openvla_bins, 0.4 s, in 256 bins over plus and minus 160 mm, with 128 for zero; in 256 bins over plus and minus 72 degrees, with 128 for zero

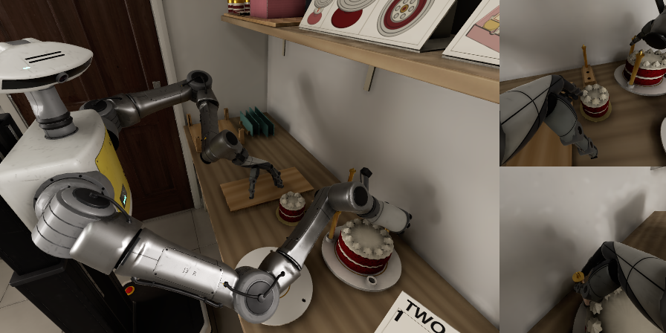R 443 157 751, 46 26 85, 76 37 -52, 2, tips 16 37 133, 18 62 135, 7 49 68, -11 46 60. L 62 87 888, 22 95 23, -85 30 -43, 104, tips 9 10 133, 24 -113 135, 7 -113 136, -11 -113 131. Base. Camera 709, -2 -82 -58

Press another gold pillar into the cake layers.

128 125 126 128 128 128 0 128 128 128 128 128 128 128 128 128 128 128 128 128 128 128 128 128 128 255 128 128 128 128 128 128 128 128 128 128 128 128 128 128 128
